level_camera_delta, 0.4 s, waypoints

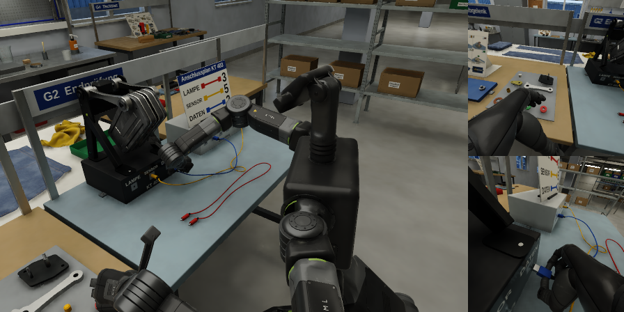R -247 719 1119, -36 89 27, 54 -4 84, 4, tips 18 33 106, 18 59 108, 7 45 62, -10 43 56, -22 42 51. L -227 586 474, 9 76 64, 99 0 -14, 96, tips 15 12 123, 21 -106 124, 4 -106 125, -13 -107 122, -28 -104 102. Base. Camera 757, 0 50 87, 100 0 0

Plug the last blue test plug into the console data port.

R491499505500500500496t500503498i501495497m500500500r500500500l501499501 L500500500500500500500t500500500i500500500m500500500 B500500500
